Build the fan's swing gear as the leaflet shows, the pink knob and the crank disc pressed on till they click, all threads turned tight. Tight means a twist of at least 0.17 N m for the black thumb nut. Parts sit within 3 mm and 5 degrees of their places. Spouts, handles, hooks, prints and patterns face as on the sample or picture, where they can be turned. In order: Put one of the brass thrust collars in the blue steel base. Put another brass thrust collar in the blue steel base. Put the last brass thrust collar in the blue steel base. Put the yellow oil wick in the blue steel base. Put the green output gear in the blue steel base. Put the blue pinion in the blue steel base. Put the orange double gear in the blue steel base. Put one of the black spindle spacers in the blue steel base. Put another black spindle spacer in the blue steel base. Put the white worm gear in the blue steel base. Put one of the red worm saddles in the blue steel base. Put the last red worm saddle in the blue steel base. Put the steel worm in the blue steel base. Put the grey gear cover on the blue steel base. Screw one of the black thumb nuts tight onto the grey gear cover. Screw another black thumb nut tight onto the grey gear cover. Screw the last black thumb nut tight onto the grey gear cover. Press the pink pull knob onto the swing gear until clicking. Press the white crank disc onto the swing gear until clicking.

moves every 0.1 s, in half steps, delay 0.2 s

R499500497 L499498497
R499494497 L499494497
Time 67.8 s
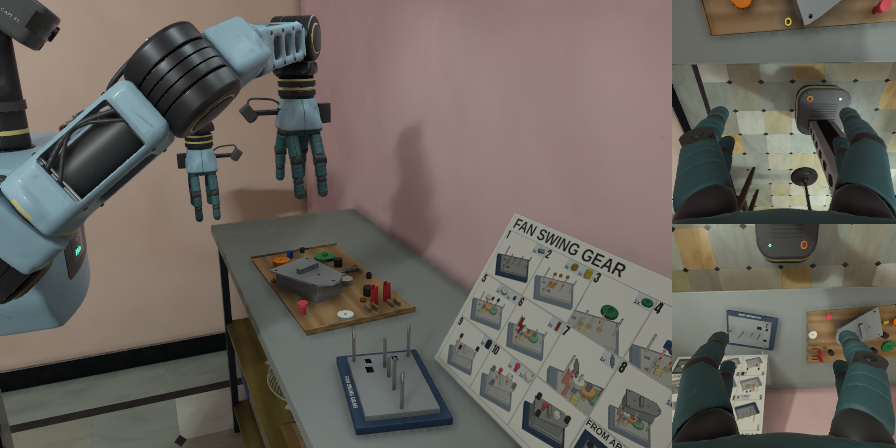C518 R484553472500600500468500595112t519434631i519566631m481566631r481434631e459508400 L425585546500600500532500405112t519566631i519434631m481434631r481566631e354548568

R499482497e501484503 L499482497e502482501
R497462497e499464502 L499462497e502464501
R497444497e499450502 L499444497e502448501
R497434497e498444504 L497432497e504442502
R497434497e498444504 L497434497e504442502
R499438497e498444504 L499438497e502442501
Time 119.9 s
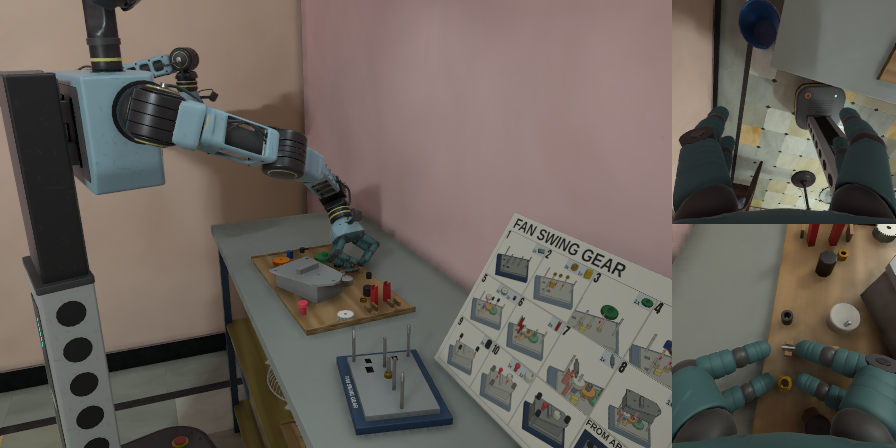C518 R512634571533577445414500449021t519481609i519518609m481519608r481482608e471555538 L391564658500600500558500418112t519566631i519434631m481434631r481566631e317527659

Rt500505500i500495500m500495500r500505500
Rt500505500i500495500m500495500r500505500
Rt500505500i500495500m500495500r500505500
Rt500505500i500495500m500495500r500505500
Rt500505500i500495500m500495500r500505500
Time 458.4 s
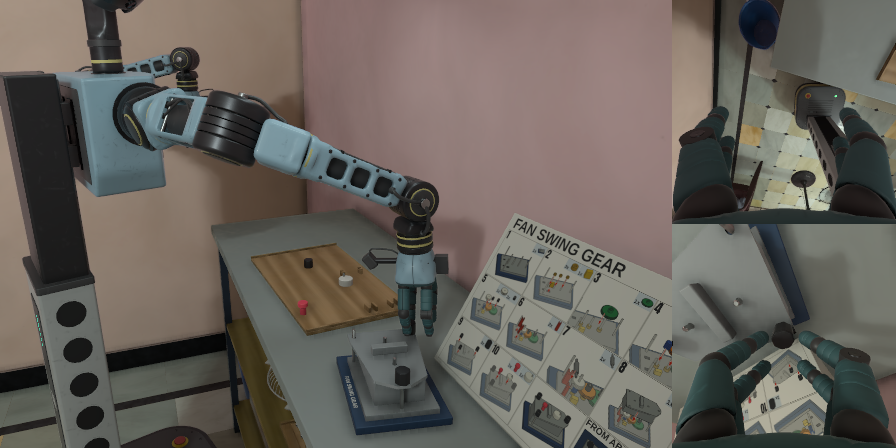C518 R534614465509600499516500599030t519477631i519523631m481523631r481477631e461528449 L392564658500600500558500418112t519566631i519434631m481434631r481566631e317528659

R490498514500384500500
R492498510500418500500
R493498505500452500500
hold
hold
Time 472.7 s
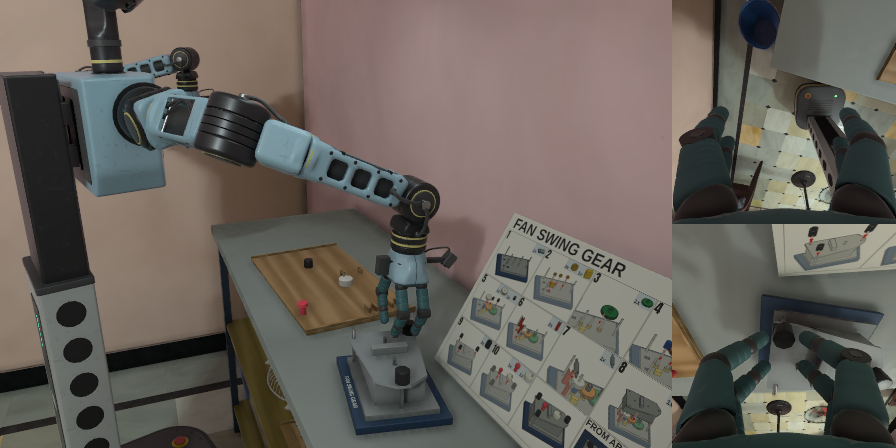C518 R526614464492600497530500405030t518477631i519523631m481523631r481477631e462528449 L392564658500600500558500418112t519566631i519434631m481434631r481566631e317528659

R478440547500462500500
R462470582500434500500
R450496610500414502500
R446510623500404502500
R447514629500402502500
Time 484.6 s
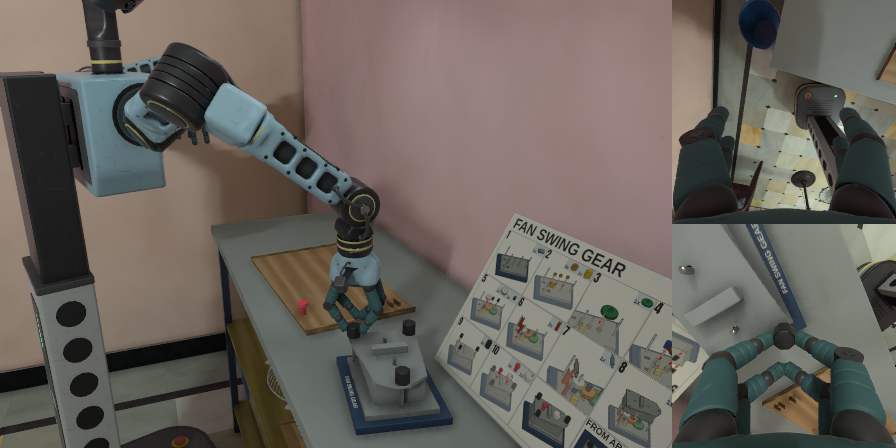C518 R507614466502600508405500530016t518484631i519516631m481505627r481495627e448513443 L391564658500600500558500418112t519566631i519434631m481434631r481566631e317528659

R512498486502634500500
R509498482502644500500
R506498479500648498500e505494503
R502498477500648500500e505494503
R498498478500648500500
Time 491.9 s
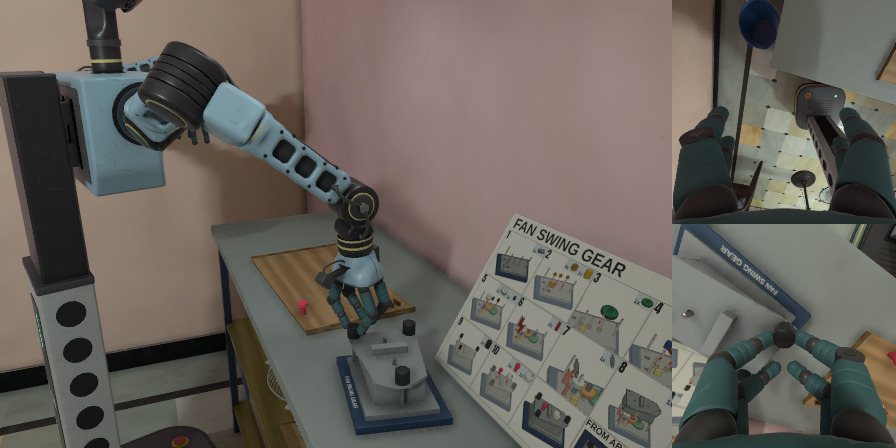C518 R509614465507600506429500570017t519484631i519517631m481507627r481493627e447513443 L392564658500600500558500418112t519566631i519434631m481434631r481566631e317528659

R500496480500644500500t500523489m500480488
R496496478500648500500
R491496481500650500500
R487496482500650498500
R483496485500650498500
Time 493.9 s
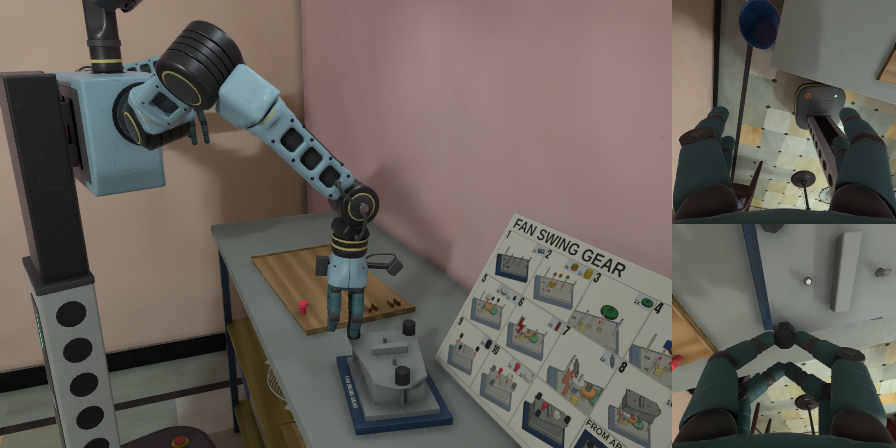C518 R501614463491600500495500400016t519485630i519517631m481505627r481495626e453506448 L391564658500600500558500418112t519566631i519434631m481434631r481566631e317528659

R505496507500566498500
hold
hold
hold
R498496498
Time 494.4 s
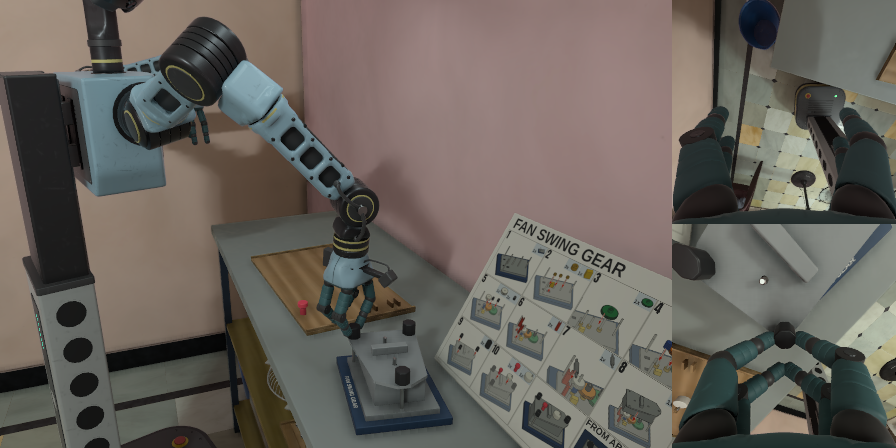C518 R502614465493600506435500424016t519485630i519517631m481505627r481495626e453505449 L392564658500600500558500418112t519566631i519434631m481434631r481566631e317528659

hold
Rt500512495i500482492m500489494r500511494
Rt500501500i500501500m500499500r500499500
R497496496500492500500t500498500i500502500m500502500r500498500
R495498497500478500500t500496500i500504500m500504500r500496500
R495498493500452500500t500494500i500506500m500509502r500491502
R492500489500422500500t500494500m500511503r500489503
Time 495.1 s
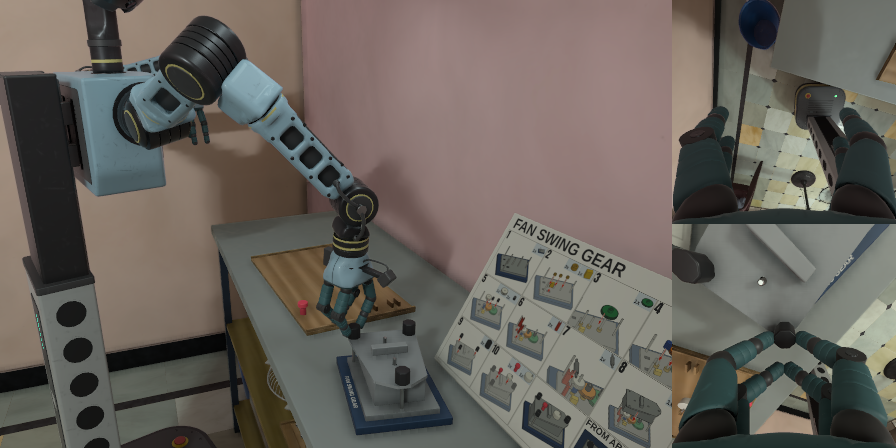C518 R502614465494600506434500425020t518483631i519519631m481507627r481493627e453505449 L392564658500600500558500418112t519566631i519434631m481434631r481566631e317528659

R493500485500394500500t500497500i500501500m500511503r500489503
R495500481500374500500m500508502r500492502
R496498478500360500500i500499500m500506501r500494501
R500498478500354500500
R504498479500352500500
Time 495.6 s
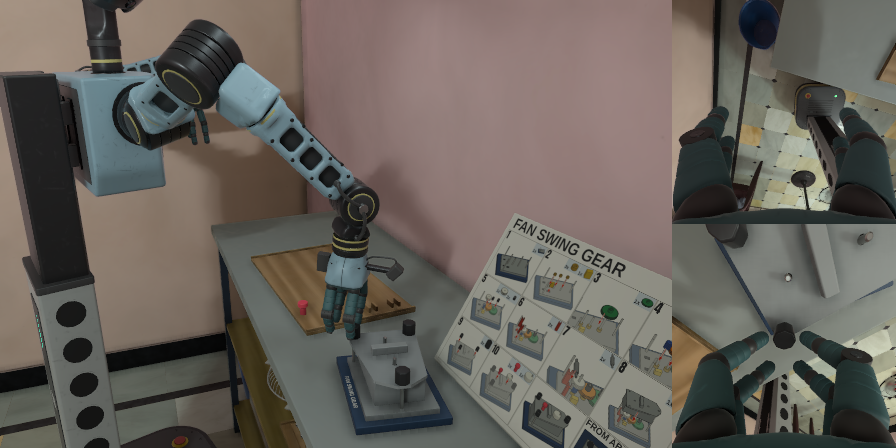C518 R501614463492600502482500402030t518477631i519524631m481519630r481481630e452506448 L392564658500600500558500418112t519566631i519434631m481434631r481566631e317528659

R509500480500350500500
R513500483500350500500
R516498487500350500500
R519498491498350498500
R519498495500350498500
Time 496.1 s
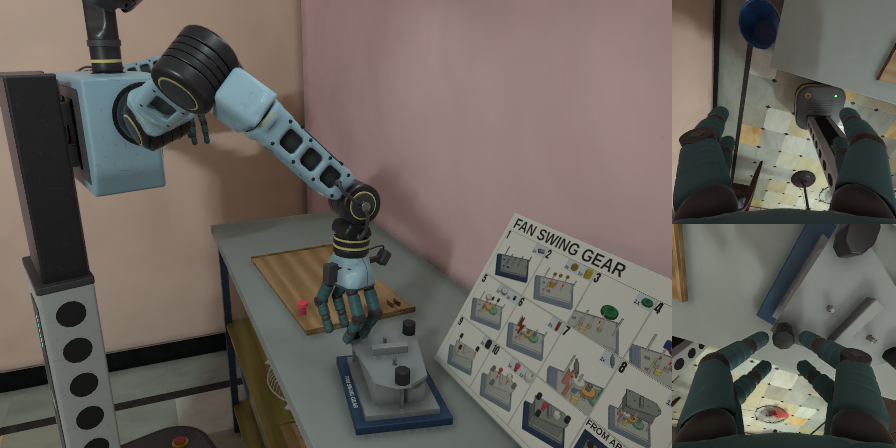C518 R502614459494600495567500426030t518477631i519523631m481522631r481478630e451508447 L391564658500600500558500418112t519566631i519434631m481434631r481566631e317528659

R518500501500350500500
R519498505500350500500
R518500509498350500500
R516498511500352500500
R513498516500350500500
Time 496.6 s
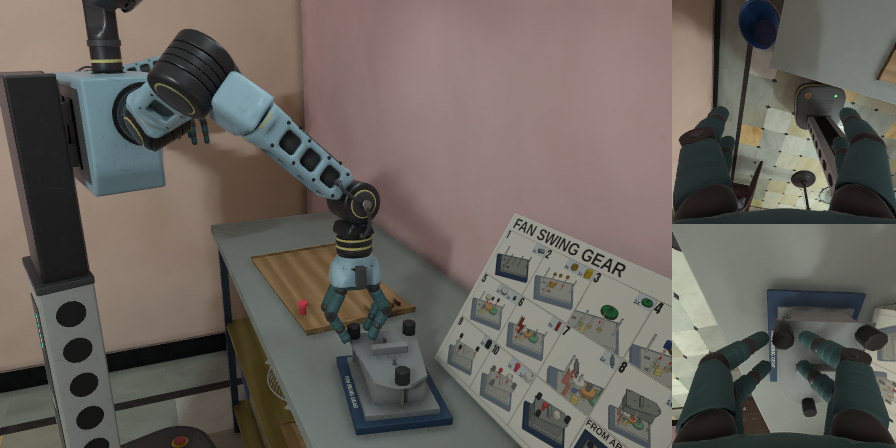C518 R507614458502600492598500519030t518477631i519523631m481523631r481478630e450509446 L391564658500600500558500418112t519566631i519434631m481434631r481566631e317528659

R509498519500350498500
R503498520500350498500
R500498520500350498500
R496500521500352500500
R494500521500352500500
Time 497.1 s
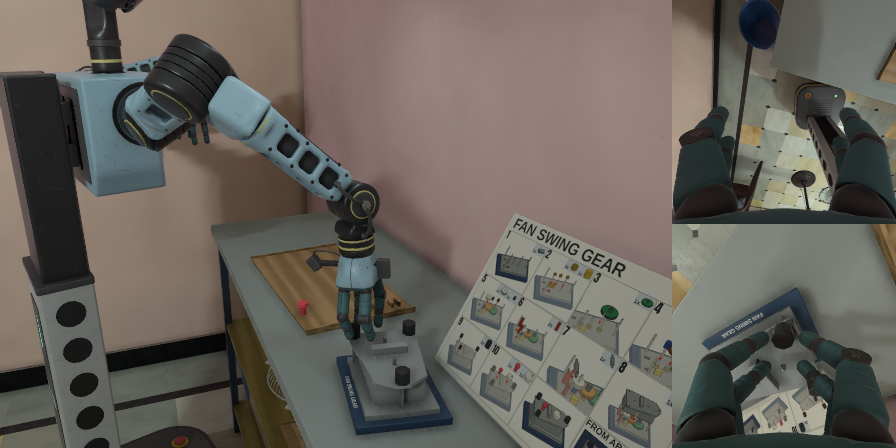C518 R510614461509600498524500597030t518477631i519523631m481523631r481478630e449510444 L392564658500600500558500418112t519566631i519434631m481434631r481566631e317528659

R491500518500364500500
R488498514500384500500
R490498510500416500500
hold
R496498501500478498500
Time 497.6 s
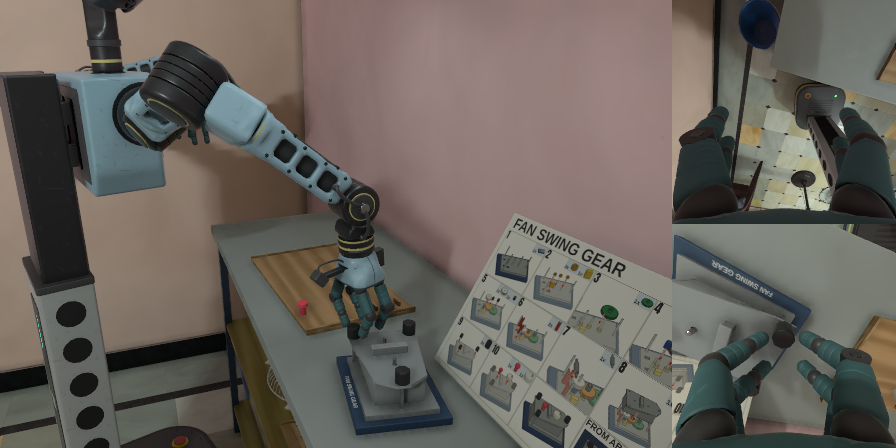C518 R509614465507600506434500575030t518477631i519523631m481523631r481478630e448513443 L392564658500600500558500418112t519566631i519434631m481434631r481566631e317528659

hold
hold
R498500500500500500500
Rt500505500i500495500m500495500r500504500
Rt500502500i500497500m500498500r500502500
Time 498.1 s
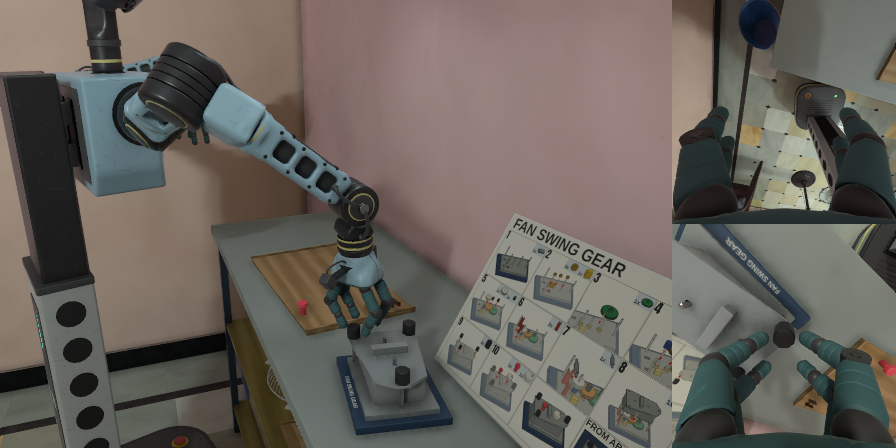C518 R508614466506600507419500559030t518477631i519523631m481523631r481478630e447513443 L392564658500600500558500418112t519566631i519434631m481434631r481566631e317528659

Rt500509497i500486496m500486496r500514496
R498498498t500504500i500496500m500496500r500503500
R498498498500502500500t500501501i500502501r500502501
R499498496500514500500t500497501m500500502r500500502
R501498496500532500500t500501500i500498500m500500501r500500501
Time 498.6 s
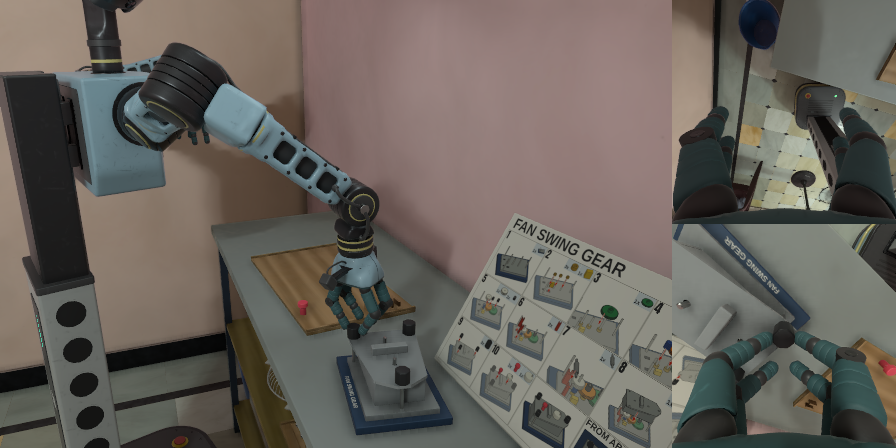C518 R508614466505600507419500559019t518482630i519518630m481514629r481486629e447513443 L392564658500600500558500418112t519566631i519434631m481434631r481566631e317528659

R503498493500564500500t500511496i500483494m500486495r500514495
R506498489500592500500t500520492i500471486m500475487r500525487
R505498485500618500500t500523489i500467481m500471482r500529482
R505498481500634500500m500479487r500521487
R500498480500644500500i500467482m500479487r500521487
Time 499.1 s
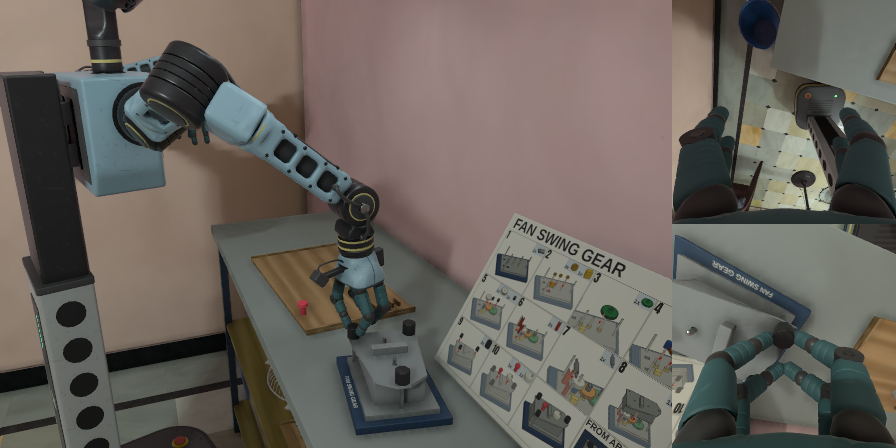C518 R509614465507600505439500579017t518483630i519516631m481506627r481494627e448512443 L392564658500600500558500418112t519566631i519434631m481434631r481566631e317528659

R496498478500648500500t500522490
R492496479500650500500
R488496480500650500500
R485496482500650500500
R481496487500650498500
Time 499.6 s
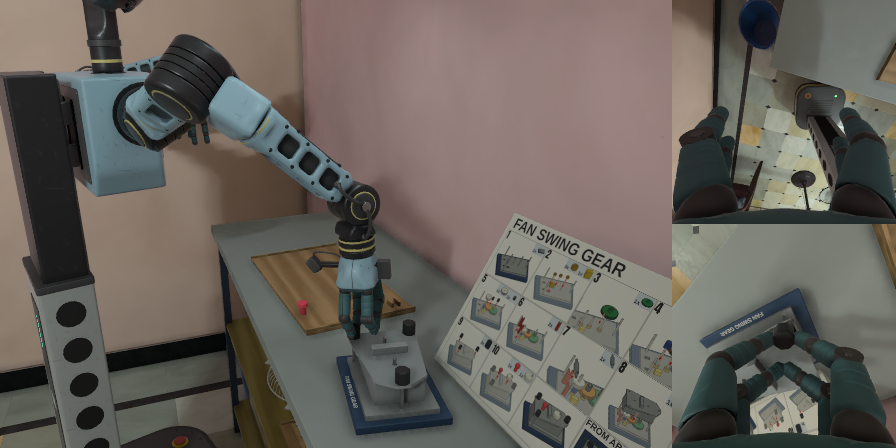C518 R510614460508600497540500592016t518484630i519516631m481505627r481495627e449510444 L392564658500600500558500418112t519566631i519434631m481434631r481566631e317528659

R478496490498650500500
R477498494500650500500
R475498498500650500500
R476496502500652500500
R477496508500652500500
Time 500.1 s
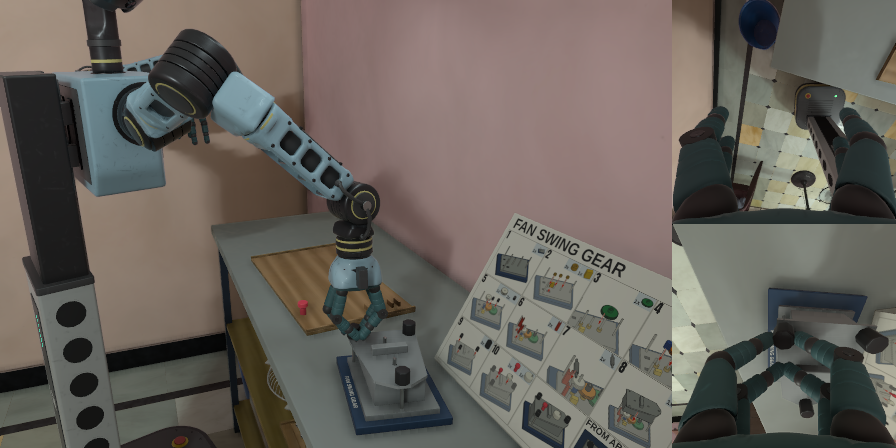C518 R506614458501600492599500513016t518484630i519516631m481505627r481495627e450509446 L392564658500600500558500418112t519566631i519434631m481434631r481566631e317528659

R480496512500650500500
R482498515500650500500
R485498519500650500500
R489496520500650500500
R494496521500650500500
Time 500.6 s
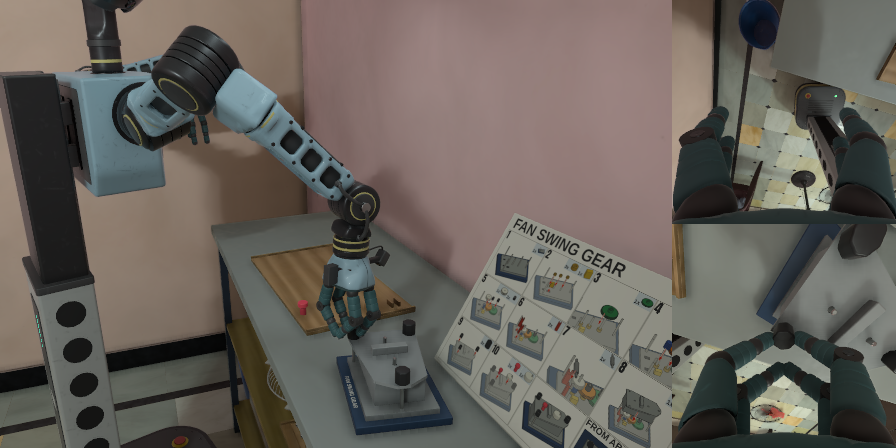C518 R502614459493600495562500421016t518484630i519516631m481505627r481495627e451508447 L392564658500600500558500418112t519566631i519434631m481434631r481566631e317528659

R498498523500648500500i500466481
R502498522500644500500e508486513
R503496518500626498500
R504496513500602498500
R504496510500564498500
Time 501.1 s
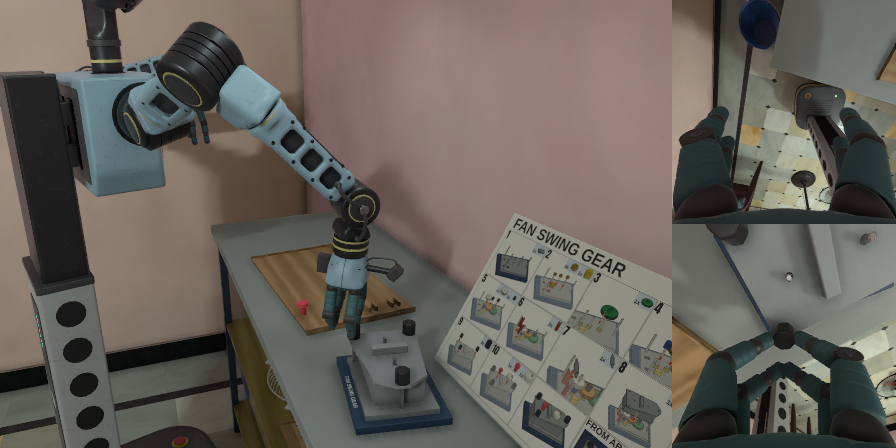C518 R501614464491600503466500406016t518484630i519517631m481505627r481495627e453506448 L392564658500600500558500418112t519566631i519434631m481434631r481566631e317528659

R501498504502534500500
hold
hold
hold
hold
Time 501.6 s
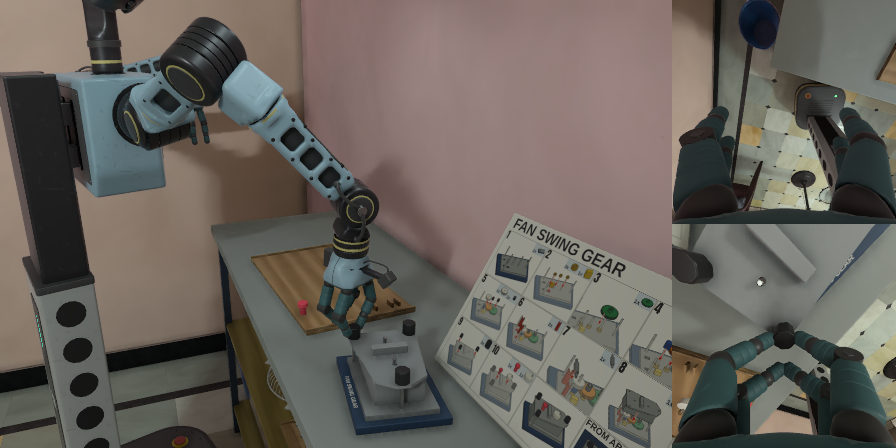C518 R502614465493600506434500425016t518484630i519517631m481505627r481495627e453505450 L392564658500600500558500418112t519566631i519434631m481434631r481566631e317528659

Rt500511496i500481492m500489494r500511494
R498496500500498498500t499500500i500499500m500499500r500499500
R496498499500486500500t500498500i500502500m500502500r500498500
R495498497500468500500t500496500i500504500m500504500r500496500
R492498491500436500500t501494500i500505499m500510501r500491501
R492498487500408500500t501494501i500505500m500512503r500489503
R493498483500382500500t500498500i500502500m500512503r500489503
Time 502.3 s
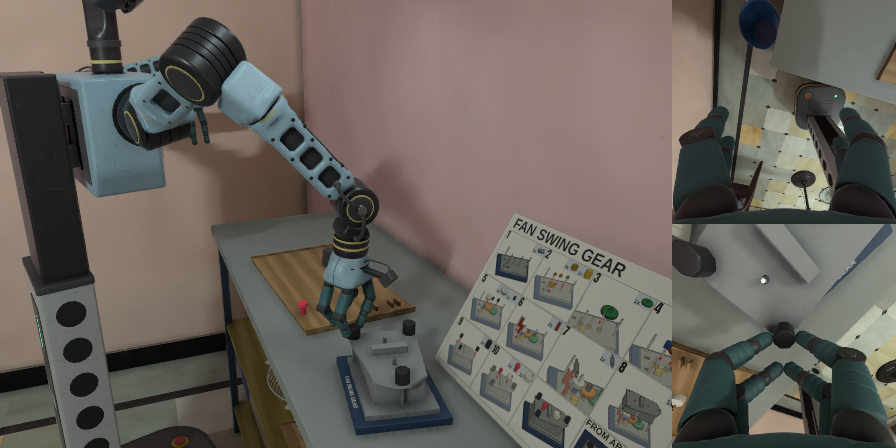C518 R502614465493600506439500421022t518481630i519519631m481507627r481492627e453505449 L391564658500600500558500418112t519566631i519434631m481434631r481566631e317528659

R495500481500366500500r500492502
R500500478500356500500m500505501r500495501
R504500479500352500500m500503501r500497501
R509498480500350500500
R511498482500350500500t500500501
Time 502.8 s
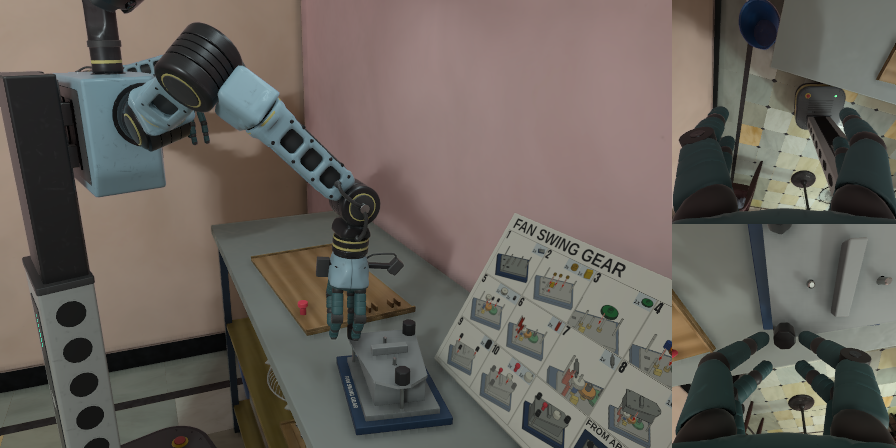C518 R501614461491600498521500402029t518477631i519523631m481521630r481478630e452507448 L391564658500600500558500418112t519566631i519434631m481434631r481566631e317528659

R514498485500350500500m500501500
R516498489500352500500
R517500493500352500500
R520500497500350500500
R518500501500350500500
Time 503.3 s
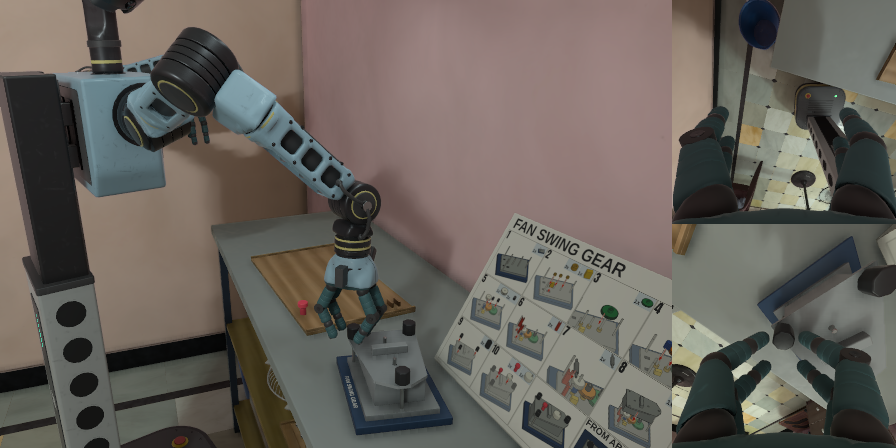C518 R504614458496600492591500459029t518477631i519523631m481523631r481477631e451508447 L391564658500600500558500418112t519566631i519434631m481434631r481566631e317528659

R519498507500350500500
R516498511500350500500
R515498514500350500500
R511498516500350498500
R507498519500350498500
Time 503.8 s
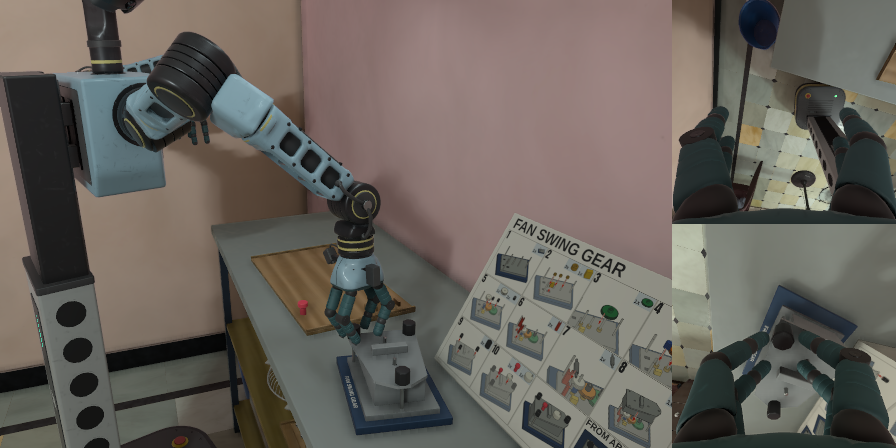C518 R509614459505600493576500565029t518477631i519523631m481523631r481477631e450510445 L392564658500600500558500418112t519566631i519434631m481434631r481566631e317528659

R501500520500350500500
R498498523500350500500
R494500521500352500500
R491498520500356500500
R489498516500374500500
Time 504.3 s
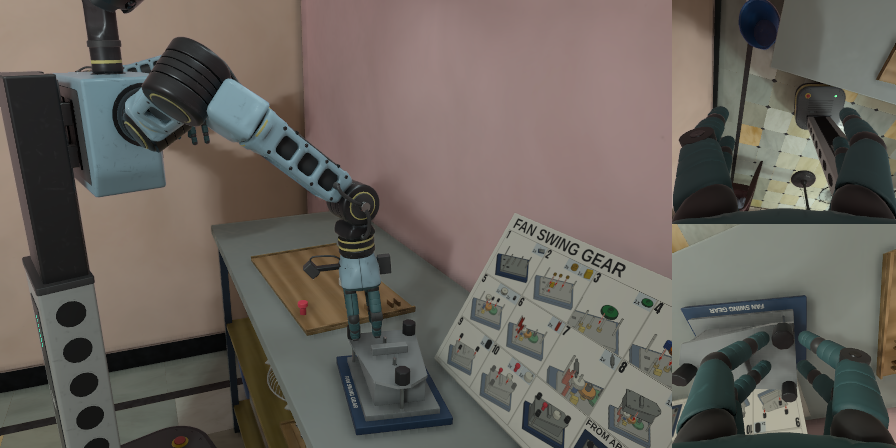C518 R510614463508600501483500599029t518477631i519523631m481523631r481477631e449511444 L392564658500600500558500418112t519566631i519434631m481434631r481566631e317528659

R490498510500398500500
R491498508500436500500
R494500503500466500500
hold
hold
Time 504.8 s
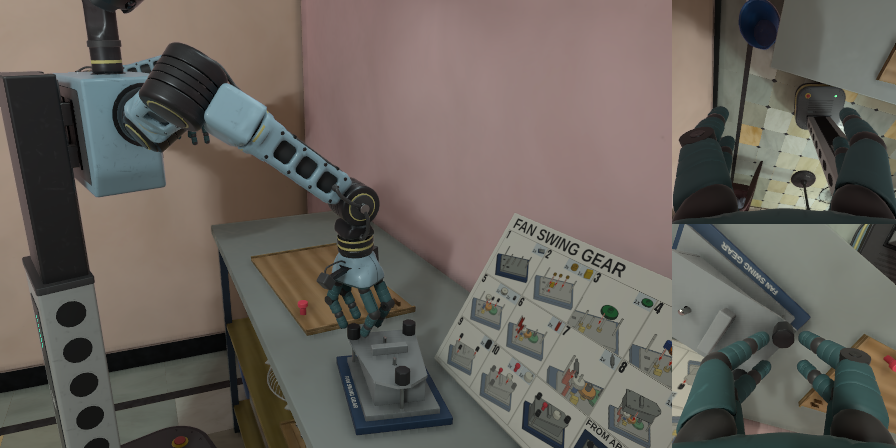C518 R509614466505600506423500564029t518477631i519523631m481523631r481477631e448513443 L392564658500600500558500418112t519566631i519434631m481434631r481566631e317528659

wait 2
Rt500506499i500495500m500496500r500505500
hold
Rt500506500i500495500m500496500r500505500
R498498498500502500500t501500500i500495500m500496500r500505500
R500498498500514500500i500498500m500496500r500505500
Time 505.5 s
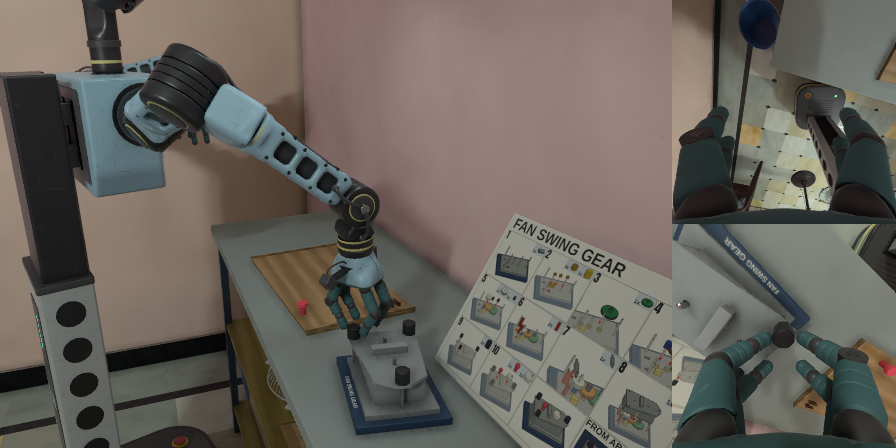C518 R508614466505600507419500559022t518481631i519520631m481520631r481480631e448513443 L392564658500600500558500418112t519566631i519434631m481434631r481566631e317528659

R501498496502532500500t500499500i500501500m500496500
R505498491500564500500t500505499i500493498m500495499r500505498
R506498487500592500500t500514495i500480492m500483493r500517492
R505498483500618500500t500521490i500468483m500473485r500527484
R505498481500634498500t500523489i500466481m500474484r500526484
